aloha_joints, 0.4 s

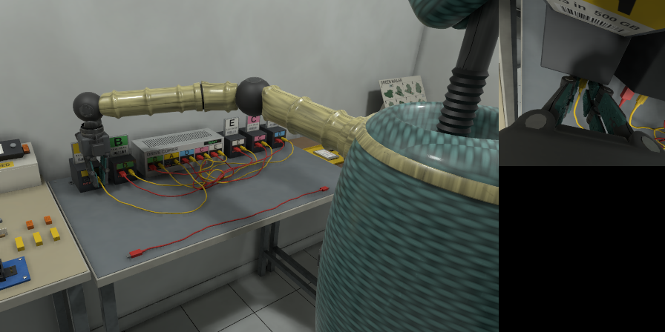R joints 95 28 79 65 -82 -84 64, 954 -191 53, 0 -1 -100, -49 -87 1, 17. Torso joints 565. Base. Camera 113 577 598, 36 -84 -41, -91 -42 6
[1.663, 0.494, 1.373, 1.127, -1.434, -1.475, 1.125, 0.15, 0.565, 0.000, 0.000, 0.000]

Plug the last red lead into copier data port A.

[1.688, 0.504, 1.370, 1.148, -1.426, -1.478, 1.136, 0.15, 0.565, 0.000, 0.000, 0.000]
